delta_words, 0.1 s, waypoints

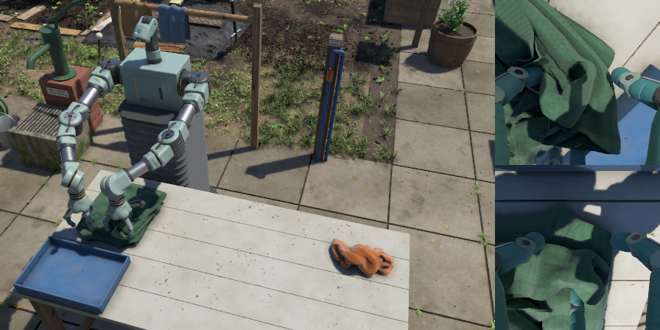R -664 1455 1222, -1 100 -6, -70 3 71, 79, tips 0 -48 147, 42 24 147, -41 24 146. L -497 1445 1182, -1 100 -4, 71 -2 -71, 81, tips 0 48 147, 42 -24 147, -42 -24 146. Base. Camera 1523, 0 68 73, 100 -1 0

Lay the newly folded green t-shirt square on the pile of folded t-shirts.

R left 4 up 1 near 19 tipnear 1 close 1t500500500i500500500m500500500 L left 4 up 2 near 20 tipnear 4 tipleft 1 open 1t500500500i501500500m500500500 B500500500
